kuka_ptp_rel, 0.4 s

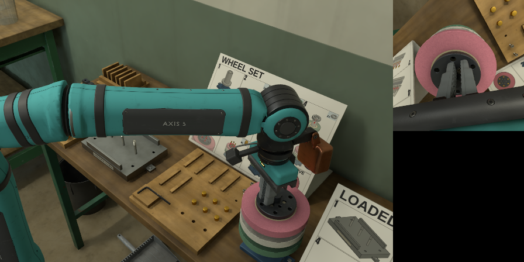R joints 58 -1 96 0 85 -18, 367 -496 1007, 0 0 -100, 64 77 0, 9. Base. Camera -211 -608 1644, 70 34 -62, 44 -90 0

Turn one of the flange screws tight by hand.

PTP_REL {A1 -0.42, A2 0.09, A3 -0.10, A4 0.01, A5 0.05, A6 45.33}
GRIP(6.4)
